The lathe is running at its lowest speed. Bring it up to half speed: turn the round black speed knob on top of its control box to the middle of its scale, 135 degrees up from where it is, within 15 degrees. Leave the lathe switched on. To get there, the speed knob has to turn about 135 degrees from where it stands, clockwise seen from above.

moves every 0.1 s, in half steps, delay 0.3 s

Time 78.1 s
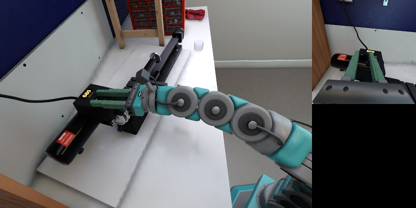C547 R447583331402507519519500598029e567594288

R502498500500466500500
R504496498502470500500
R504496498502478500500
R504498500500486500500
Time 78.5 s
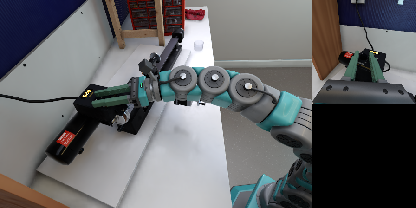C547 R447584330400507496496501600029e569591306

hold
hold
R504496500500500502481
hold
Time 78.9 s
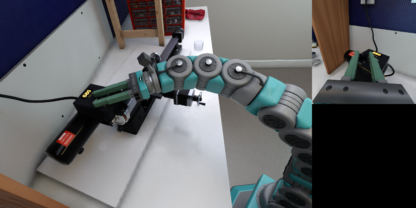C547 R446584330403507476476500597029e567591317

hold
hold
hold
hold
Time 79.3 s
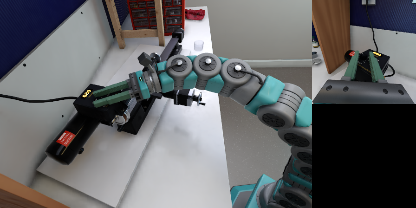C547 R447584330403507476476500597029e567591318

hold
hold
hold
R502496504500508500500
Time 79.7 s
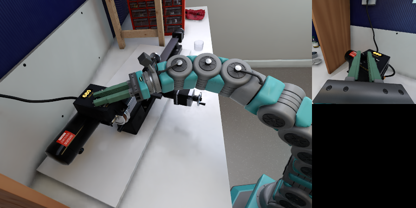C547 R447584330403507476476500597019e567591318

R502496504500518500500
R502498504500528500500
R502498504500534500500
R502498504500536500500
